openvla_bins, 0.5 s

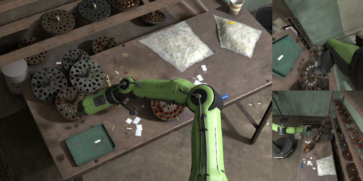R -185 77 1547, -44 22 87, -83 27 -48, 15, tips 17 25 106, 17 66 108, 6 44 74, -10 40 67. Camera 1447, 3 -58 -82

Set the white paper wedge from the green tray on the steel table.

141 179 159 141 138 121 35 128 127 128 128 127 128 128 128 127 128 128 127
